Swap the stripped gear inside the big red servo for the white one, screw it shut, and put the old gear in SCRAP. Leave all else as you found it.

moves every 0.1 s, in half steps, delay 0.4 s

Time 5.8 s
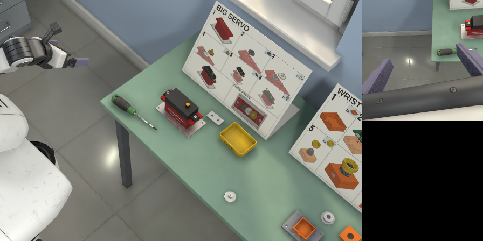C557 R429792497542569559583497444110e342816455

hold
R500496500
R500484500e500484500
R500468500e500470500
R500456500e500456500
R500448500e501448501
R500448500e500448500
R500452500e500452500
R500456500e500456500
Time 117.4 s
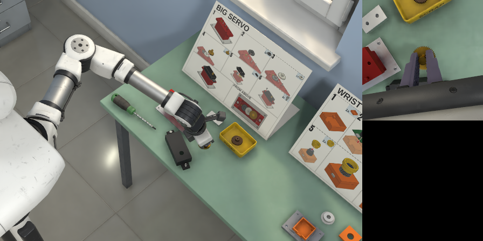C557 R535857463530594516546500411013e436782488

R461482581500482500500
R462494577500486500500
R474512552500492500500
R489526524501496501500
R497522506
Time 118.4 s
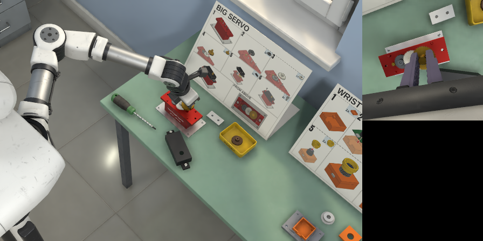C557 R520846492526594522565500424013e417775490

R503512500
R503512500
hold
hold
R500502500
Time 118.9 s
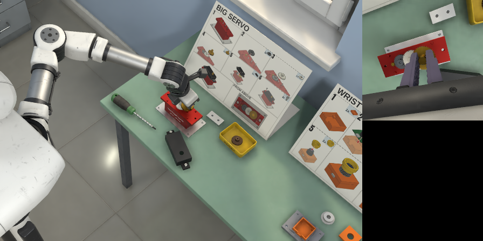C557 R520847492526594522565500424013e417776491

hold
R500502500
R500508500
R500514500
R500512500
hold
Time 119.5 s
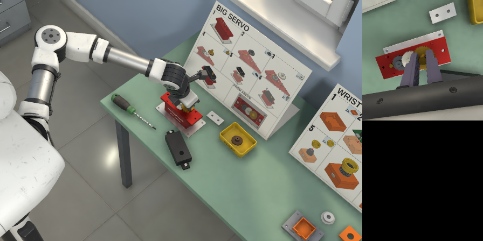C557 R520849492526594522565501424013e417777491

hold
R500502500499500499519
hold
hold
hold
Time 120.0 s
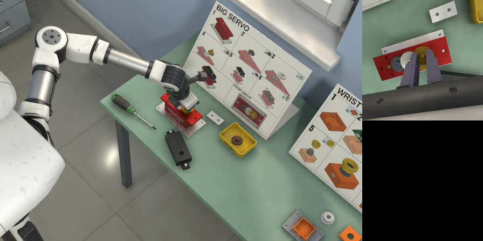C557 R520851492526594522565500424013e417778491

hold
hold
hold
hold
R499466496500496500536
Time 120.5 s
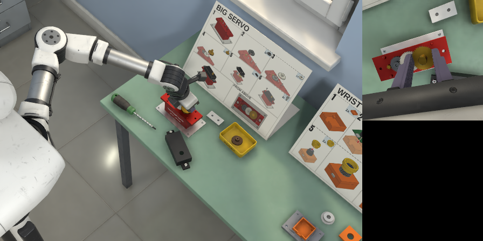C557 R520851492526594522565500424032e417778491

R498436489496488501500
R491448467487470501500
R486482447479452501500
R485502434476442501500
R485508432476438504500
R484510433477436505500
R483516436479434506500
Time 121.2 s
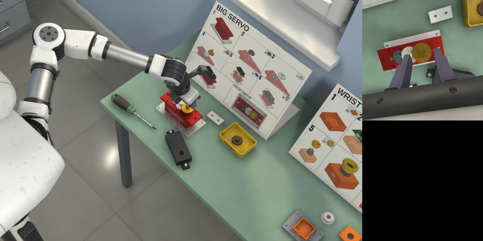C557 R519842489524595521573497431045e417774490

R485530443480434508500
R487542452481434509500
R488552459483434511500
R490554466486438511500
R494534479490460507500
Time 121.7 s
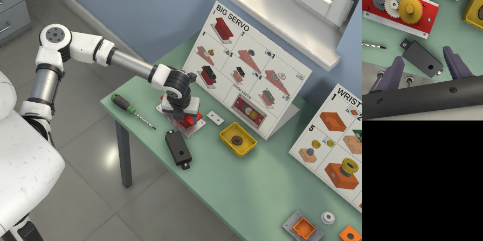C557 R515844471512599511598490484068e422775490

hold
R500500500
hold
R500506503
R500536503
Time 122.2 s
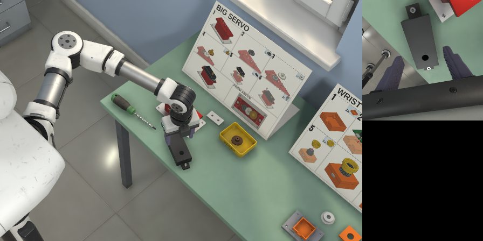C557 R512856461500600500593500537068e428782490

R499568501
R500574500
R500558500
R500532500
hold
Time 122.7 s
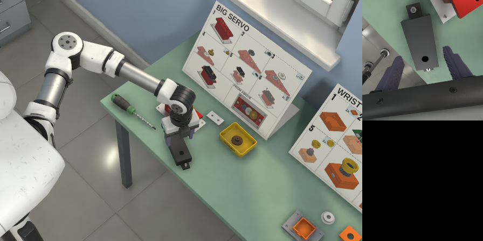C557 R512858461500600500593500538068e428783490

hold
hold
R499500499500502500460
R499500499500502500460
R500500500500500500460
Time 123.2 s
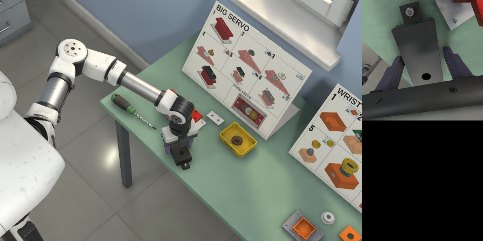C557 R512871461500600500593500538068e430790490

R500500500500498500460
R500500500500500500490
R500500500500500500490
R500500500500500500490
hold
hold
